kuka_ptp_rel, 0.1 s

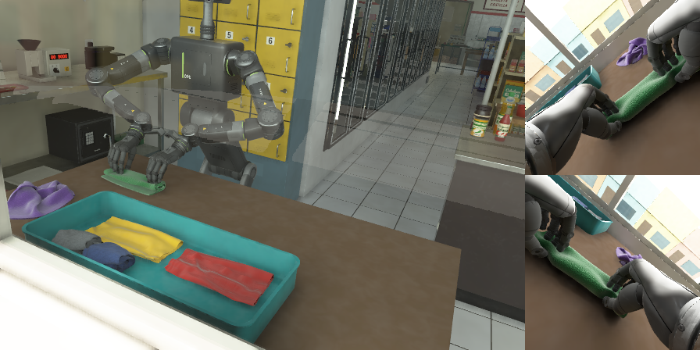R joints 67 25 -107 101 -1 -67 102, 495 -16 828, 35 9 -93, 92 14 36, 18, tips 16 30 125, 21 63 126, 4 62 126, -13 60 122, -28 61 110. L joints 47 45 -82 109 -6 -55 84, 492 130 828, 35 -9 -93, -92 14 -36, 15, tips 15 -31 125, 21 -61 127, 4 -62 126, -13 -60 122, -28 -61 109. Torso joints 333. Base. Camera 1587 1092 1463, -83 -40 -38, -46 88 9

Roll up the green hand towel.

R: PTP_REL {A1 0.01, A2 -0.07, A3 0.07, A4 -0.32, A5 0.07, A6 0.26, A7 -0.07}
R: GRIP(0.0)
R: SET_thumb({thumb_x -0.8, thumb_y 0.9, thumb_z -0.8})
R: SET_index({index_x 0.0, index_y -2.6, index_z -0.6})
R: SET_middle({middle_x 0.0, middle_y -2.3, middle_z -0.8})
R: SET_ring({ring_x 0.9, ring_y -2.0, ring_z 0.6})
R: SET_little({little_x -0.1, little_y -1.9, little_z 0.0})
L: PTP_REL {A1 0.14, A2 -0.15, A3 0.05, A4 -0.23, A5 0.21, A6 0.08, A7 -0.14}
L: GRIP(0.5)
L: SET_thumb({thumb_x 0.1, thumb_y -1.3, thumb_z -0.7})
L: SET_index({index_x 0.0, index_y 2.6, index_z -0.6})
L: SET_middle({middle_x 0.0, middle_y 2.5, middle_z -0.6})
L: SET_ring({ring_x 0.0, ring_y 1.5, ring_z 0.1})
L: SET_little({little_x -0.1, little_y 1.6, little_z 0.0})
